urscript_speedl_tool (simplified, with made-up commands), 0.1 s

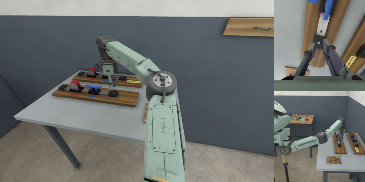R -153 376 581, 0 100 0, -3 0 100, 23. Base. Camera 467, 0 58 81, 100 0 0

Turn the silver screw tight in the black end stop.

speedl(in_tool([0.002, -0.007, 0.002, 0.00, 0.00, -1.26]), a=5)
rq_move(206)
set_base([0.000, 0.000, 0.00])
